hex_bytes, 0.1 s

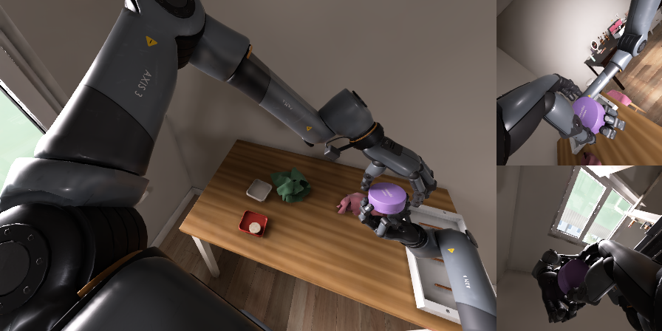R 337 395 253, -31 -93 18, -95 31 -6, 62, tips 16 11 123, 27 89 124, 6 90 125, -14 42 56. L 328 360 256, 31 94 -13, -76 32 57, 79, tips 17 4 124, 28 -92 125, 6 -93 125, -17 -94 121. Camera 720, 0 73 69, 100 0 0

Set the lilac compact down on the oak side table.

80080080080080080080D80080080080080080080080080080080080080080080080080080034F7FE81180780080080080081380080281A800
